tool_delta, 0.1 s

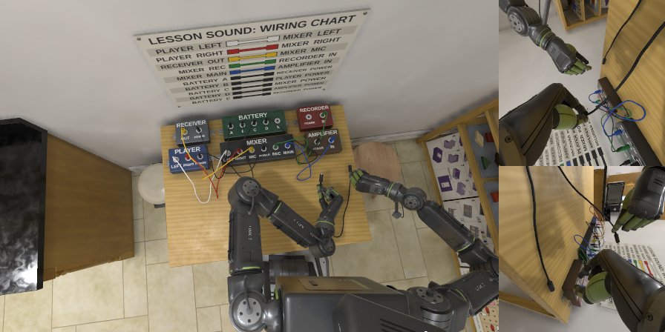R 416 1060 201, -17 66 73, -98 -5 -18, 6, tips 15 32 124, 16 62 126, 7 44 75, -9 40 66, -22 39 59. L 258 988 134, -34 40 85, -93 0 -37, 0, tips 12 -42 125, 18 -51 126, 7 -45 63, -10 -43 56, -22 -42 51. Base. Camera 1965, 0 98 21, 100 0 0

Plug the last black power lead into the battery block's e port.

R513496510498494497501t500499501i500500500m500500500l500500500 L500500500t504491497i500509497m500501501r500500500l501500501 B500500500
